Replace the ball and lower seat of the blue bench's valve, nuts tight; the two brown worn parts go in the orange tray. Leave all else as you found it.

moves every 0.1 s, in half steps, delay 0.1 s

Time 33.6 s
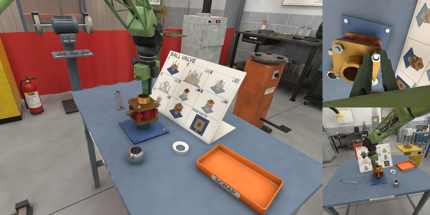C529 R488587426500600500538500593016e458471328

R500500500500420500500
R500500500500420500500
R500500500500418500500
R500500500500418500500
R500500500500418500500
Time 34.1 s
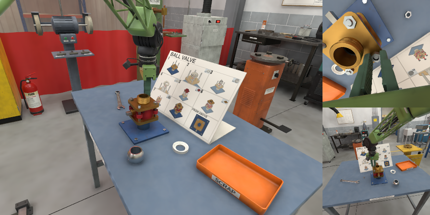C529 R488587426500600500464500593016e458471328

R500500500500418500500
R500498500500420500500
R500494500500430500500
R500480500500458500500
R497464500500490500500
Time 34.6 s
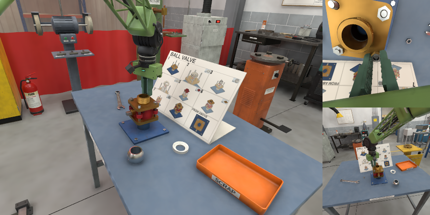C529 R488586426500600500413500549016e457470327

R494454502501514502500
R488458505500532500500
R484476506500552500500
R477490506500566500500
R475500508500576500500
